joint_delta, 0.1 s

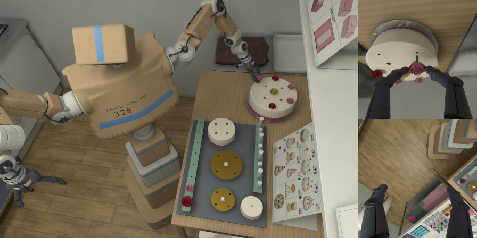R joints -7 146 16 101 -76 54 31, 306 -432 486, 0 0 -100, 0 100 0, 126, tips 0 -74 146, 0 74 147. L joints 62 126 -128 102 3 -5 18, 57 723 151, 37 38 -85, -71 71 0, 35, tips 0 25 146, 0 -26 146. Torso joints 574. Base. Camera 863 -104 1322, -55 20 -81, 48 87 -11

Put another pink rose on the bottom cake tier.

L503497495497502500500485t500489497i500516496 B500500500
